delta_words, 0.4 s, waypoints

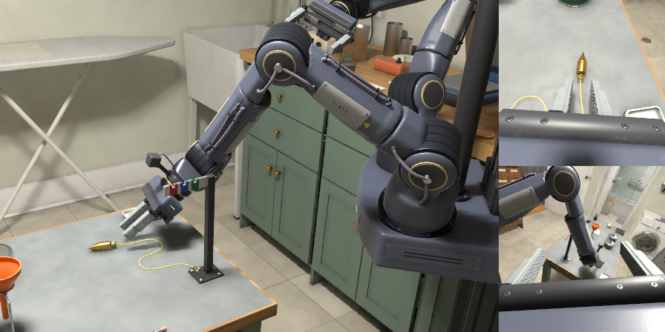R 151 266 1304, -54 22 -81, -82 -36 45, 110. L -227 648 1073, -71 64 -29, -37 0 93, 26. Camera 689, 2 41 91, 100 -5 0

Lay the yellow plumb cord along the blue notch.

R tipaway 0 L left 4 down 27
